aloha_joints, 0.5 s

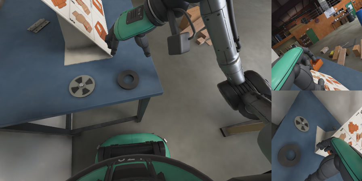R joints 59 27 -35 128 63 -96 -14, 433 -17 99, 21 -4 -98, 18 98 0, 95, tips 15 -8 124, 21 102 126, 4 101 125, -13 103 122, -27 98 106. L joints 75 42 -15 121 57 -83 28, 559 163 340, 50 -29 -82, -78 26 -57, 36, tips 16 -12 113, 16 -83 117, 6 -44 75, -10 -40 66, -22 -39 60. Torso joints 143. Base. Head -5 50. Camera 183 -7 355, 42 -6 -91, -8 -100 2
[1.317, 0.738, -0.258, 2.104, 0.989, -1.450, 0.485, 0.37, 0.016, -0.012, 0.113, 0.016, -0.083, 0.117, 0.006, -0.044, 0.075, -0.010, -0.040, 0.066, -0.022, -0.039, 0.060, 1.034, 0.468, -0.613, 2.242, 1.101, -1.671, -0.243, 0.99, 0.015, -0.008, 0.124, 0.021, 0.102, 0.126, 0.004, 0.101, 0.125, -0.013, 0.103, 0.122, -0.027, 0.098, 0.106, 0.143, 0.000, 0.000, 0.000, -0.088, 0.874]

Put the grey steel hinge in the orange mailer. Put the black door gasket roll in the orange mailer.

[1.279, 0.879, -0.206, 1.992, 0.896, -1.565, 0.587, 0.21, 0.017, -0.023, 0.106, 0.017, -0.070, 0.107, 0.006, -0.044, 0.075, -0.010, -0.040, 0.066, -0.021, -0.039, 0.060, 0.875, 0.480, -0.646, 2.286, 1.118, -1.635, -0.138, 0.99, 0.015, -0.008, 0.125, 0.021, 0.102, 0.126, 0.004, 0.101, 0.125, -0.012, 0.103, 0.122, -0.027, 0.101, 0.103, 0.143, 0.000, 0.000, 0.000, -0.086, 0.874]
